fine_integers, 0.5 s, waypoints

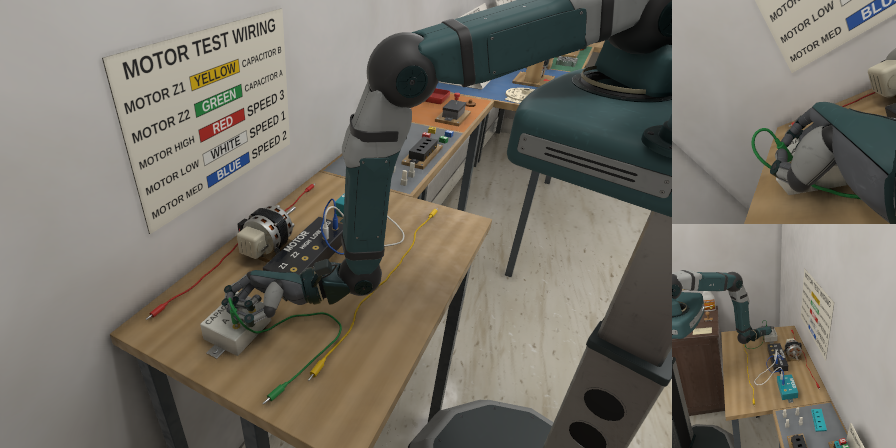R 419 497 906, 2 95 -30, 100 -1 4, 1, tips 17 35 106, 18 57 108, 6 45 63. Camera -113 794 1492, 57 -60 -56, -72 -69 0
41853,49718,90561,-14211,-14534,-10913,85,1740,3512,10638,1847,5678,10773,628,4518,6253

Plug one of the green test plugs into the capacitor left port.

41763,49646,90238,-14227,-14527,-10918,0,2036,5320,9635,2244,4076,9770,630,4444,6318
